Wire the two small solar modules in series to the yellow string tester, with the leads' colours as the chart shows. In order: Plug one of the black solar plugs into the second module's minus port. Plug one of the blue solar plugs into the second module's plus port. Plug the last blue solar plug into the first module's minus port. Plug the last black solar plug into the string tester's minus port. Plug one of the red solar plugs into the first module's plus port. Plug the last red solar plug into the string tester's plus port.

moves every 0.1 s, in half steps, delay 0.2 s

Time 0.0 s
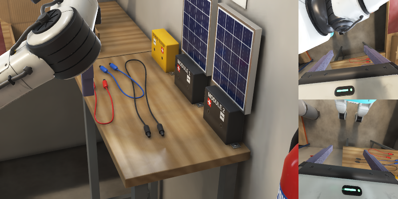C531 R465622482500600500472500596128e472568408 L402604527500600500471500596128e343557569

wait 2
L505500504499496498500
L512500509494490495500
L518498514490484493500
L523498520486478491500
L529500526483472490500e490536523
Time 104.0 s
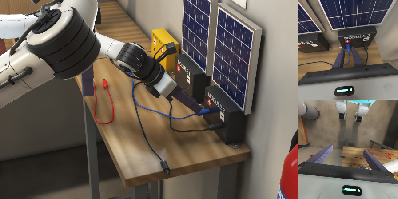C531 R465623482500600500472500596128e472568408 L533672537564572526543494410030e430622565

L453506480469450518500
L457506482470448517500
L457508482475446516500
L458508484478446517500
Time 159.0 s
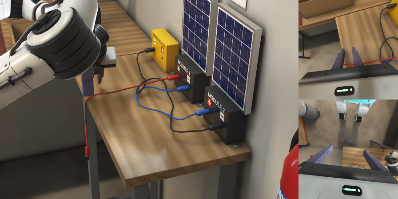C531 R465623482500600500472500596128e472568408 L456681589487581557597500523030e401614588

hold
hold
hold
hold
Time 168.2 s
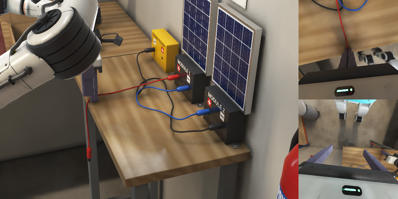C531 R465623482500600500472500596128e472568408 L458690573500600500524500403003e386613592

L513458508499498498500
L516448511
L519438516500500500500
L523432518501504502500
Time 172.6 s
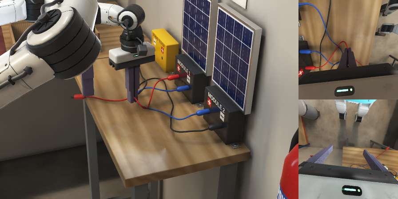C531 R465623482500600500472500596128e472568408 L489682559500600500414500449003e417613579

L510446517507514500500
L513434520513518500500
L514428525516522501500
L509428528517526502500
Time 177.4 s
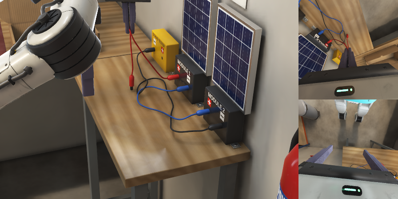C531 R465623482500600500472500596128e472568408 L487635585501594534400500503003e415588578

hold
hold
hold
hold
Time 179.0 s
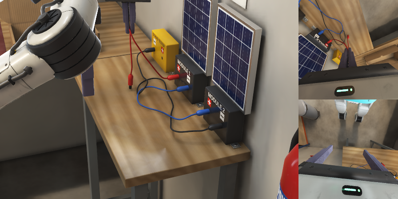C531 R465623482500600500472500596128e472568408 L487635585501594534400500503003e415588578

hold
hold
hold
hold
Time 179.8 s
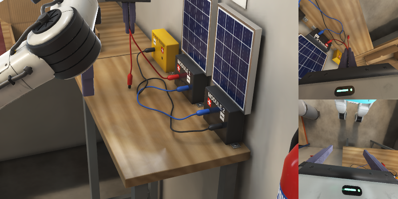C531 R465623482500600500472500596128e472568408 L487635585501594534400500503003e415588578

hold
hold
hold
hold
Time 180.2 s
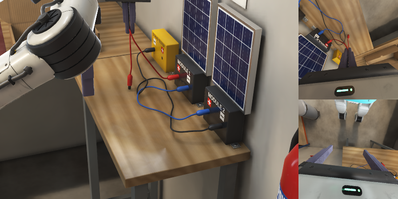C531 R465623482500600500472500596128e472568408 L487635585501594534400500503003e415588578

hold
hold
hold
hold
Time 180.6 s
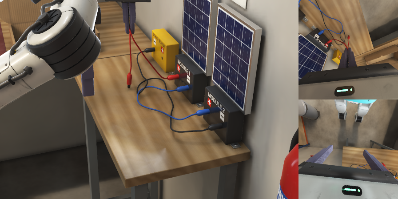C531 R465623482500600500472500596128e472568408 L487635585501594534400500503003e415588578

hold
L498500514
L494502529
L492506546497498500500
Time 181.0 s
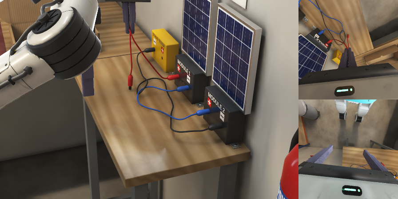C531 R465623482500600500472500596128e472568408 L487635586501594534400500503003e415588578

L490506557
L490506563500498500500
L487508562500496500500
L479514556
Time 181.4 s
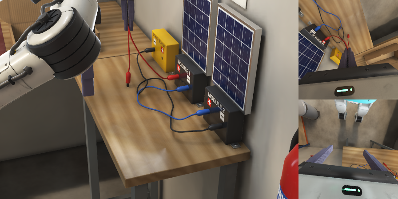C531 R465623482500600500472500596128e472568408 L485636595501595532400500502003e412589580

L468518541499498498500
L462524509499498498500
L461524474498496501500
L471520452498496501500
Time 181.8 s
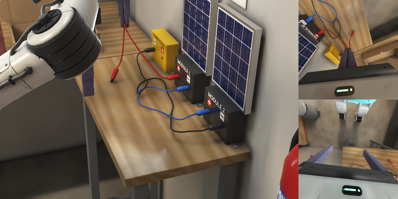C531 R466623482500600500472500596128e472568408 L480640606501595532400501500003e405592585

L486514441497496502500
L498508437496496501500
L506504435
L509506436497496500500e517492490
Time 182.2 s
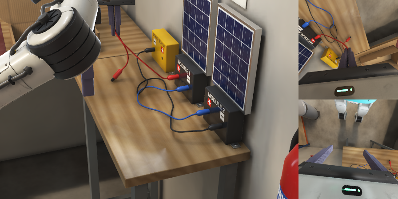C531 R465622482500600500472500596128e472568408 L475644596499595531400500497003e403594586

L509510436
L510516437497496500500
L510522440496496501500
L511530444496496501500
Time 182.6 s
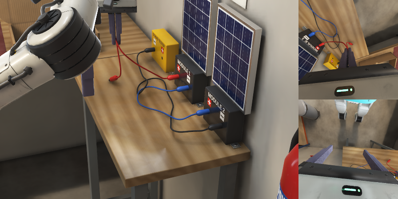C531 R465623482500600500472500596128e472568408 L477645582499596529400501495003e407593584

L510534447
L512538449497496500500
L512540449
L510544453497496500500
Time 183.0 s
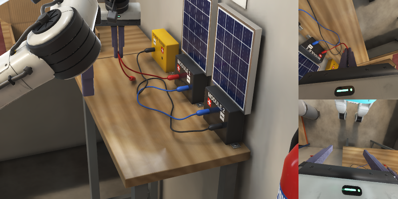C531 R465623482500600500472500596128e472568408 L479651571498596527400500492003e411595582

L510546457
L511550462497498500500
L510552463497496500500
L509554466
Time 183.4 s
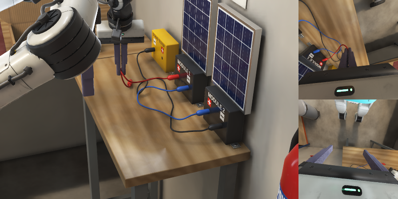C531 R465622482500600500472500596128e472568408 L482662560497597526401500489003e418599578

L510556470499498498500
L508558474499498498500
L506560481498498501500
L505552486498498501500
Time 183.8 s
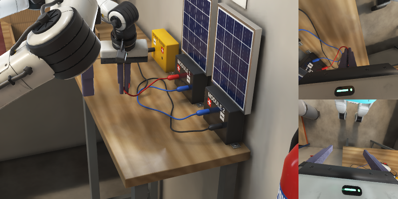C531 R465623482500600500472500596128e472568408 L484674553497597525401500487003e422605575

L503540490499498498500
L502528493
L502520496
L500512497
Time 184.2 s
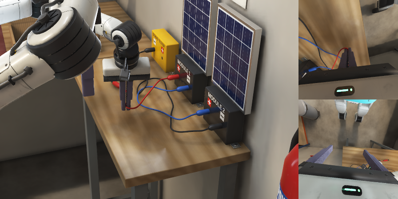C531 R466623482500600500472500596128e472568408 L485683550496597524401500486003e424609574

hold
hold
hold
hold
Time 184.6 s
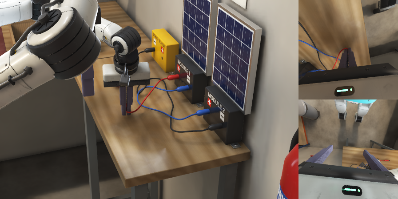C531 R465623482500600500472500596128e472568408 L485686550497597524401500486003e424610573

hold
L500500500500500500527
hold
hold
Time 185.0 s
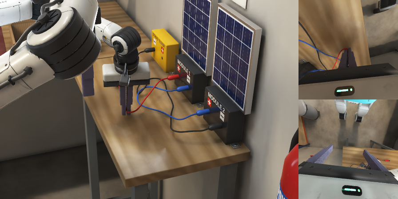C531 R465623482500600500472500596128e472568408 L485686550497597524401500486003e424610573

hold
hold
hold
L500492500
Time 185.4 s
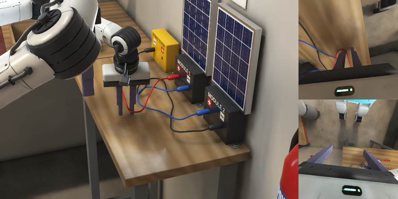C531 R465623482500600500472500596128e472568408 L485686550497597524401500486030e424610573

L500472497
L498450504500498500500
L494438525504496502500
L488438554508492504500
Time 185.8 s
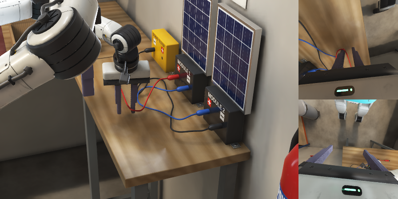C531 R465623482500600500472500596128e472568408 L485684550497597524401500486030e424609573

L483460578511490504500
L479484591511490504500e476484521
L478498597514488505500
L479502598515488504500
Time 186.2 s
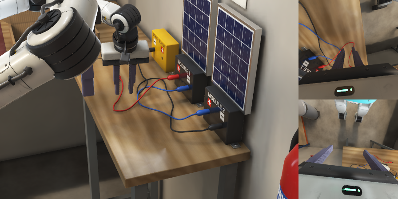C531 R465622482500600500472500596128e472567408 L482672562493595529402499480030e419603578

L478504597515488504500
L479502598515488504500
L479504598515488504500
L480512590512490503500
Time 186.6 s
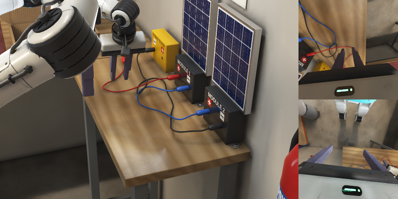C531 R465623482500600500472500596128e472567408 L477672584487592538404499471030e414603581

L484524575510492503500
L490532553508494501500
L496532528
L497528510504500499500
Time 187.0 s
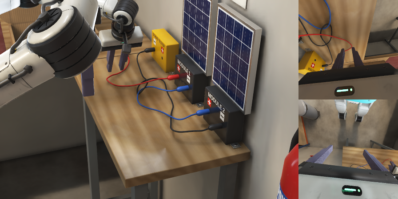C531 R465623482500600500472500596128e472567408 L473676602482588544407499464030e412605583

L498518501503500500500
L500508500
L502502499
hold
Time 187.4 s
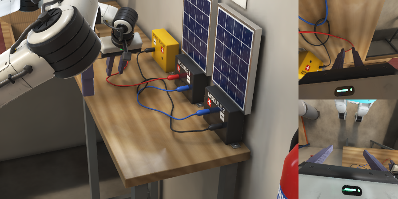C531 R465622482500600500472500596128e472567408 L472681604481587546407500463030e412607582

hold
hold
hold
hold
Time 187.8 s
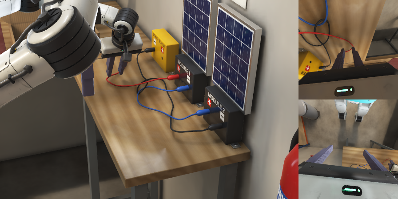C531 R465622482500600500472500596128e472567408 L472681604481587546407500463030e412607582

hold
hold
hold
hold
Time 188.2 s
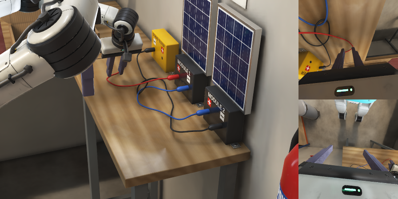C531 R465623482500600500472500596128e472567408 L472681604481587546407500463030e412607582

hold
hold
hold
hold
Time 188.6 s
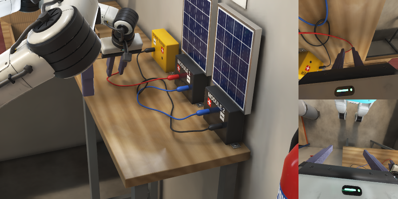C531 R465623482500600500472500596128e472567408 L472681604481587546407500463030e412607582

hold
hold
hold
hold
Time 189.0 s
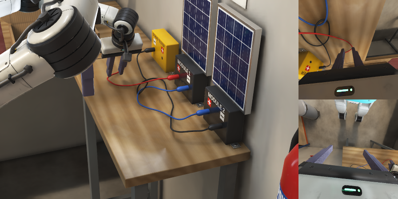C531 R465623482500600500472500596128e472567408 L472681604481587546407500463030e412607582

hold
hold
hold
L504476502
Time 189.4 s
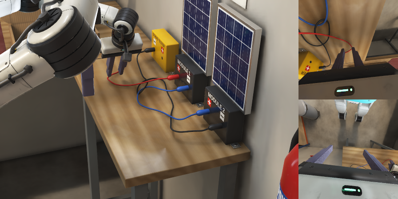C531 R465623482500600500472500596128e472567408 L472681604481587546407500463030e412607582

L506452511502502499500
L508452547504508499500
L508468587510514500500
L506484608516518501500
